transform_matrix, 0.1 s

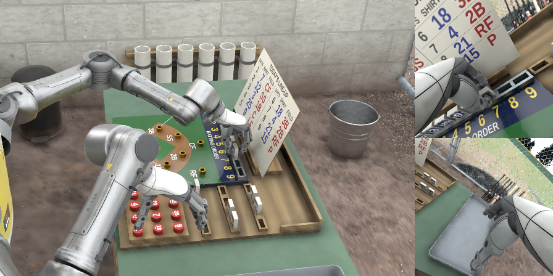R 494 -301 1190, 0 0 -100, 100 0 0, 104, tips 9 -10 133, 25 112 135, 7 113 135, -11 113 131. L 787 285 915, 5 -1 -100, -100 0 -5, 16, tips 16 -34 134, 25 -66 136, 7 -66 136, -11 -46 61. Base. Camera 363 -1216 2039, 18 80 -57, 98 -18 5
right matrix: 0.000 1.000 -0.002 0.494 1.000 0.000 0.000 -0.301 0.000 -0.002 -1.000 1.190; gripper: 0.104; thumb: 0.009 -0.010 0.133; index: 0.025 0.112 0.135; middle: 0.007 0.113 0.135; ring: -0.011 0.113 0.131
left matrix: -0.005 -0.999 0.048 0.787 -1.000 0.005 -0.015 0.285 0.015 -0.048 -0.999 0.915; gripper: 0.016; thumb: 0.016 -0.034 0.134; index: 0.025 -0.066 0.136; middle: 0.007 -0.066 0.136; ring: -0.011 -0.046 0.061
base: 0.000 0.000 0.000

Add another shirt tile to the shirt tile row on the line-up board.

right matrix: 0.000 1.000 -0.001 0.494 1.000 0.000 0.000 -0.301 0.000 -0.001 -1.000 1.190
left matrix: -0.005 -0.999 0.048 0.787 -1.000 0.005 -0.015 0.285 0.014 -0.049 -0.999 0.915; gripper: 0.023; thumb: 0.016 -0.032 0.134; index: 0.025 -0.070 0.136; middle: 0.007 -0.070 0.136; ring: -0.011 -0.043 0.068
